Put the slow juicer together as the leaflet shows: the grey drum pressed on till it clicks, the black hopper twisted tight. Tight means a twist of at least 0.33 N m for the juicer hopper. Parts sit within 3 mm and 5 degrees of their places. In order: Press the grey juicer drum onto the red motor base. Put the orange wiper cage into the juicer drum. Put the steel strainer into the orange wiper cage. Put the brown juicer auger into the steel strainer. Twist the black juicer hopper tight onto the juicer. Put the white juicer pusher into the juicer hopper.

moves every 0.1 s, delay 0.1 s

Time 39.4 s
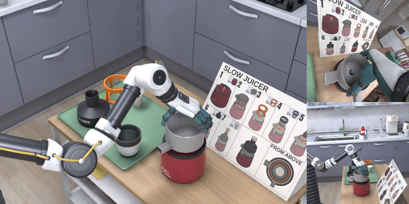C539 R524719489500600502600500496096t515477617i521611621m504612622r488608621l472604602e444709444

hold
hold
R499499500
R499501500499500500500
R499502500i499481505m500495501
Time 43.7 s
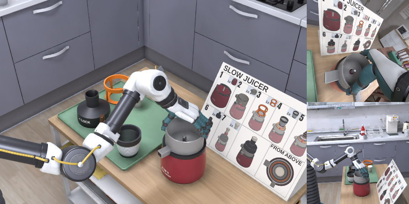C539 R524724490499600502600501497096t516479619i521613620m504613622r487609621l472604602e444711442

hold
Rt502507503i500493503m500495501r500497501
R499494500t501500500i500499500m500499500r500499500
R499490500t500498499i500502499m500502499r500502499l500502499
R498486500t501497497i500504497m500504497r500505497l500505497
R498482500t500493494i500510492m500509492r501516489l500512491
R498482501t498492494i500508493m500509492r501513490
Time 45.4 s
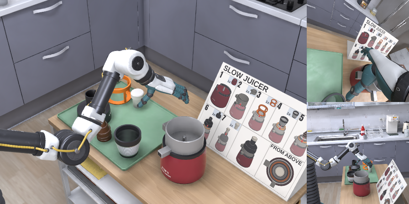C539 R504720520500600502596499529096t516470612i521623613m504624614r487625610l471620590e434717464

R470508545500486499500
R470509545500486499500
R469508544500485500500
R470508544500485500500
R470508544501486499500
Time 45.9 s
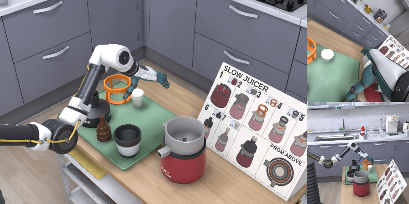C539 R489725543501600502584498554096t516470612i521623613m504624614r487625610l471620590e422720479

R470508544501486499500
R469509544500486499500
R469508545500486500500
R470509544500486500500
R470509544501486499500
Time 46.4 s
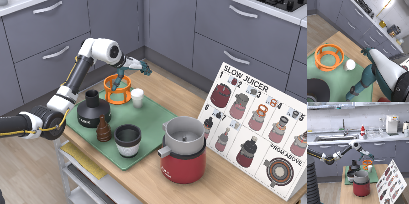C539 R473731567501600502568498573096t516470612i521623613m504624614r487625610l471620589e411717492

R472514541501486499500
R475518536501486499500
R483520524500491500500
R490519513
R496512503
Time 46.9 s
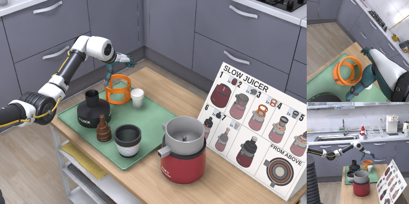C539 R461739586501600502549498587096t516470612i521623613m504624614r487625610l471620589e404710501

R497504500501500499500
R498498499
hold
hold
hold
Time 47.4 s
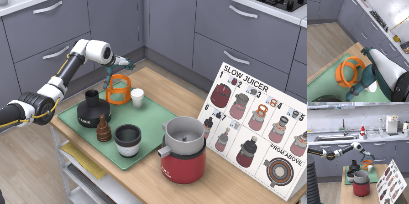C539 R460743587502600503549497587096t516470612i521623613m504624614r487625610l471620589e403711501

hold
R500499498
hold
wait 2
R498506500
R499513499
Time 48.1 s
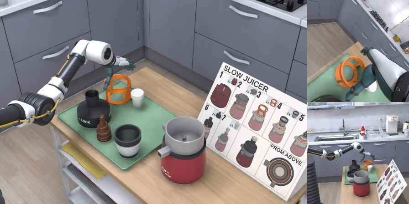C539 R460743587502600503549497587096t516470612i521623613m504624614r487625610l471620589e403711500

R499511499500500501500
hold
R499497499500500500500
R498498499
hold
Rt500507505i500488509m500488509r500488509l501489510
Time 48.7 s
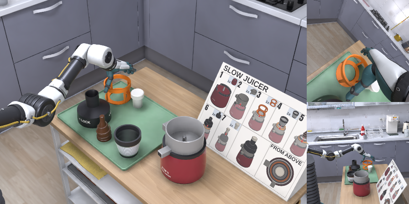C539 R460747587501600502549497587096t516470612i521623613m504624614r487625610l471620589e403711500

Rt500512507
Ri500486509m500488508r500487508l501489509
Rt500507504i500484506m500487505r500486505l500491506
Ri500491504m500487503r500487503l500493505
Rt500502501i500499500
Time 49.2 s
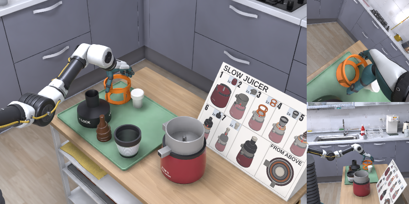C539 R460747587501600502549497587096t515481619i521608623m504609624r487609620l472607601e403711500

Rt500499498i500501500m500504499r500499500
Rt500503500i499498501
Rt499506501i499497501m501504499
Rm500499500
Rt500507503i500493502m500495502r500498500l500499500
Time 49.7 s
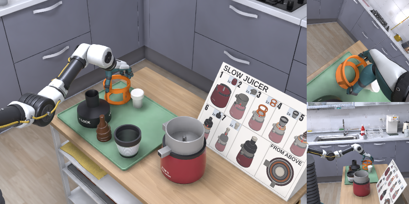C539 R460747587501600502549497587096t516481619i521606624m504607624r487602622l472601604e403711500

hold
R499499499t500506502i500491503m500495501r500496500l500499501
Rt500507502r500498500
Rt499507501
Rr500497501
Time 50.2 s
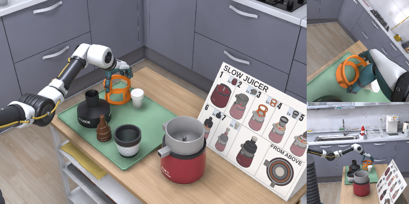C539 R460747587501600503549497587096t516483620i521606624m504605625r487601621l473598606e403711500

hold
hold
hold
R498498499t498506502r500498500
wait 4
R499486499
R499472499
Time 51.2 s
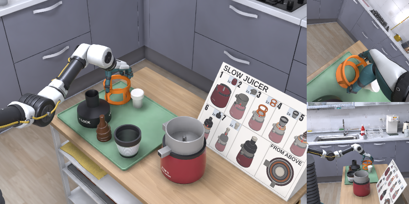C539 R460747587501600503549497587096t516483620i521605624m504605625r487601621l472599605e403712500

R499456500
R499449498
R502443494t497506501i500494502r501496501
R507447486
R514456475
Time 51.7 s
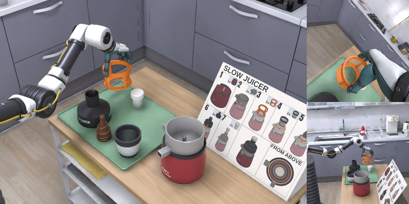C539 R461727586501600503549497587096t516484621i521604625m504605625r487601621l472599605e405705503

R521467465
R525477457
R527484454
R527487454
R527487454t499506501i499495501r500497501
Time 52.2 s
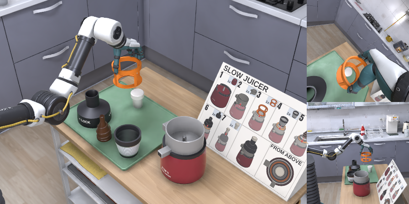C539 R474711566501600503549497587096t515484620i522604625m504605625r487601621l472599605e416706496

R527487454
R527487454
R527487454
R527487454
R527487454
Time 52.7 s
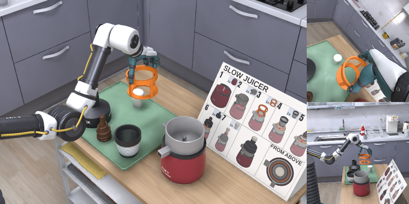C539 R487706545501600502549497587096t515483620i521603625m504604625r487601622l472599605e431707479

R527488454
R527487454
R527487454t500506501i500497501r500498500
R527487454
R527487454
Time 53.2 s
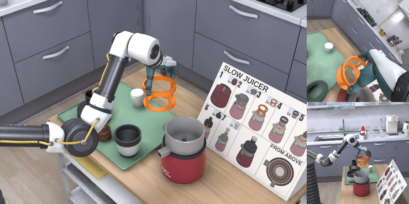C539 R502700521501600502549497587096t515483620i521603625m504604625r487601622l472599605e444703459

R527487454
R527488454
R526491454t499506502i499496501r501497501
R524496458
R517505469
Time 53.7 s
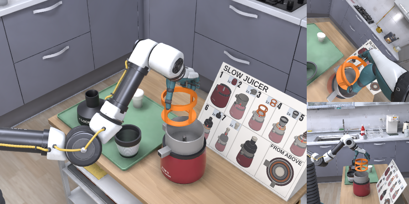C539 R519695495501600502549497587096t516483620i521603625m504604625r487601622l472599605e451693441

R509512482
R503512493
R500506498
hold
hold
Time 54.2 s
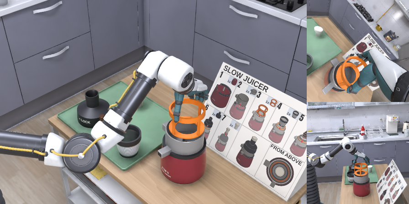C539 R523700489501600502549498587096t516483620i521603625m504604625r487601622l472599605e451692433

hold
hold
hold
R497497499
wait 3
R497500500504500501500
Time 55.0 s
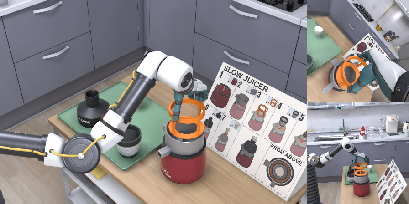C539 R523700489501600502549497587096t516483620i521603625m504604625r487601622l472599605e451691433

R497504501507500501500
R497514499505501501500
R498524499
R498529500501501500500
R498527500
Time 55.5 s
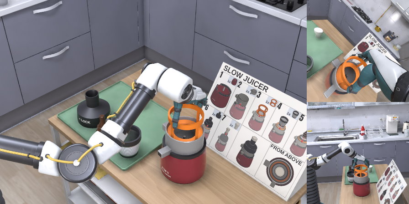C539 R523708489500600509550493587096t516483620i521603625m504604625r487601622l472599605e451691423

R498519499500501500500
R498512500
R498508500
R498507499
R498502499
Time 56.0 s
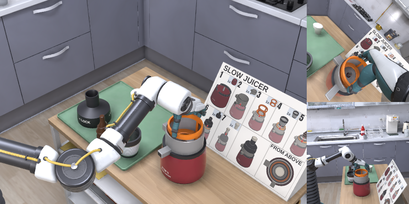C539 R523717490499600509551493586096t516483620i521603625m504604625r487601622l472599605e450692418

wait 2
R498498499
hold
Rt499503501i500499501m501499501r500499500
R498499499t500501500i500501500m500501500r500500501
R498495499t500498499i500502500m500502500r500502500l500502499
R498487499t498496497i500504498m500504498r500503500l500503498
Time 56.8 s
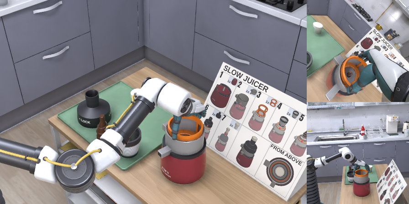C539 R523718490500600509551493586096t516483620i521604625m504605626r487602622l472599605e450692417

R495480502500501500500t499493496i500509495m500510494r500512495l500509494
R491478506500503500500t498495497i500511494m500509495r500512494l500509494
R482484514500506500500t502500500i500511494r500509495l500510493
R471496524500510500500t501503501i500508495r500504498
R462509531500513500500t498503501
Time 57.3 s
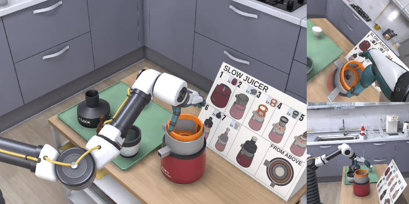C539 R520710492500600509554493584096t514476616i521611622m504615620r487614617l472609599e450691418

R459516533500513500500t499501500i500505497
R458520531501513500500t501499500
R456522528501514500500t502499500
R455523519499514501500
R453523509496514502500
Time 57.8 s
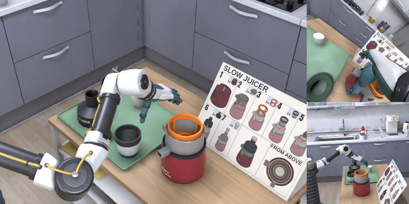C539 R499719508502600509572492569096t515479618i521613621m504616620r487616616l472612596e446705421

R454525500494512502500
R456527494494510502500
R466527492495507502500
R479525493497504501500
R490518497
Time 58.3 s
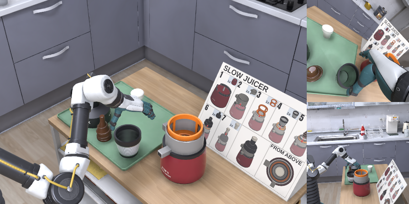C539 R478733508501600501585499553096t515479618i521614621m504616620r487616616l472612596e435725427

R496508499
hold
R499498500
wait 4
R499498501
hold
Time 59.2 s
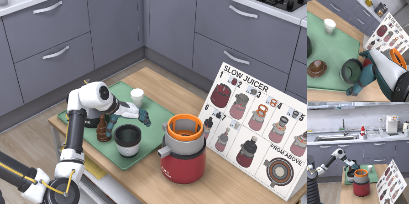C539 R475738507500600500586500552096t515479618i521614621m504616620r487616616l472612596e432728426

R499499501
hold
hold
R499507500500501500500
R499515500
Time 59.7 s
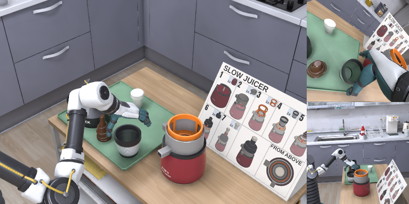C539 R476738507500600500586500552096t515479618i521614621m504616620r487616616l472612596e432729427

R499513500
hold
hold
hold
Rt500510505i500481504m500488505r500488505l500489508
Rt500511506
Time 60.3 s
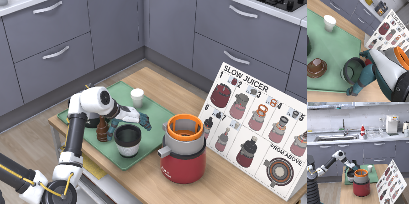C539 R476743507500600500586500551096t515479618i521614621m504616620r487616616l472612596e429731427

Ri500485503m500488504r500489504l500490507
Rt500509503i500493501m500491502r500490501l500492504
Rt500508501i500500501m500487500r500487500l500491504
Rt500502500i500496500m501500500r500491500l500494503
R499499500t500504501i500493501m500503500
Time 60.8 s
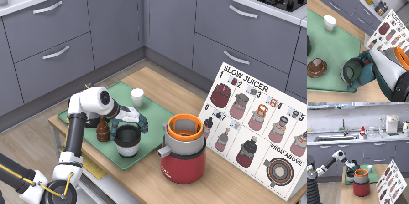C539 R476743507500600500586500551091t515490624i521596625m504598626r487597621l472597606e429731427

Rt500509503i500490501m500502501
Ri500493501m500499500
Rt500515504i500490500m500495500r500496500l500497501
Rt500514503
Ri500488500
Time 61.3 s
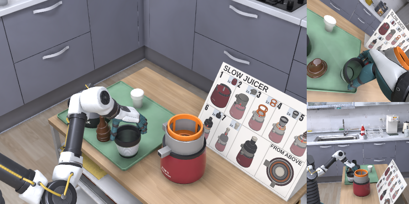C539 R476743507500600500586500551091t515490624i521595625m504598626r487592621l472593608e430731427

Rr500498500
hold
hold
R498498500
hold
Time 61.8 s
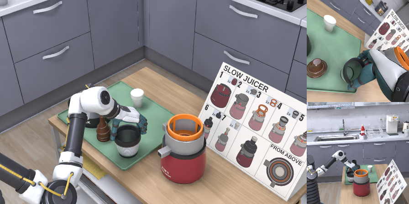C539 R476743507500600500586500551090t515490624i521594625m504597626r487591621l472591609e430731427

hold
Rt502513503i499489501
R499496500
R499486500
R499473500
R501458499
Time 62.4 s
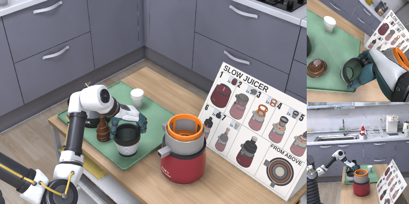C539 R476740507500600500586500551090t516490624i521594625m504596626r487591621l472591609e430730427

R502449498t499514503m500499500
R505443497
R507444496
R512445494
R517448492
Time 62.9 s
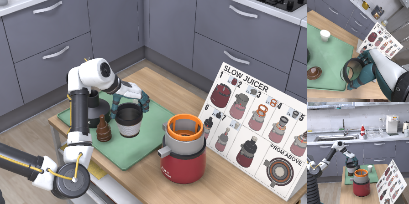C539 R479714506500600500586500551090t515490624i521594625m504596626r487591621l472591609e440718431

R524452489
R530456486
R536462483
R539466482
R542468482
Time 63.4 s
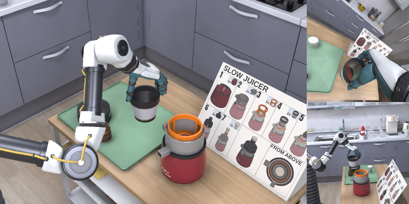C539 R494693499500600500586500551090t515490624i521594625m504596626r487591621l472591609e448703436

R543470483
R545474484t499513503r501498500
R544480486
R537499488
R526518491
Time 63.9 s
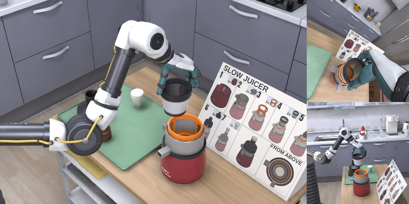C539 R517681491499600500586501551090t515490624i521594625m504596626r488591621l472591609e450691450

R515527494
R505523497500500499500
R499514500
R497505500
R497500500
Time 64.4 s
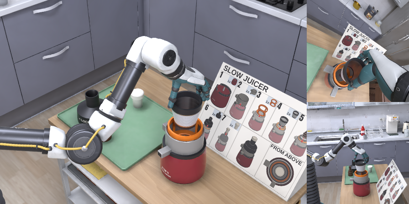C539 R523692489500600500586500551090t515490624i521594625m504596626r488591621l472591609e450694444

Rt501513503
R499498499
hold
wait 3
R497497499
hold
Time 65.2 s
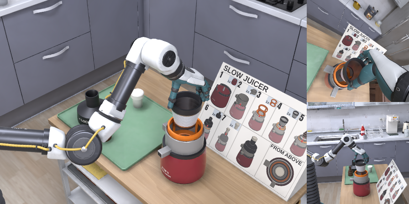C539 R523693489500600500586500551090t515490624i521594625m504596626r488591621l472591609e450694443

hold
hold
R499507500499500500500
R500516500
R500525500499500501500
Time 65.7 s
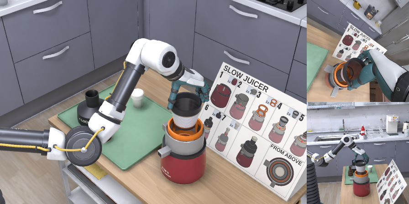C539 R523695489500600499586501551090t515490624i521594625m504596626r488591621l472591609e450695443

R499528499
R498530500
R498527499
R498520500
R498513499
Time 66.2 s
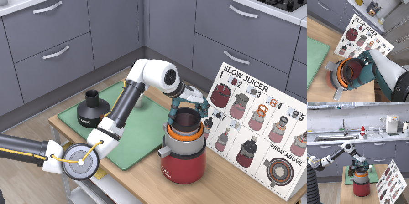C539 R524709489499600499586502551090t516490624i521594625m504596626r488591621l472591609e449700433

R498508500
R498506499
R498502500
R499500499
Rt500512503m501499500r500498501
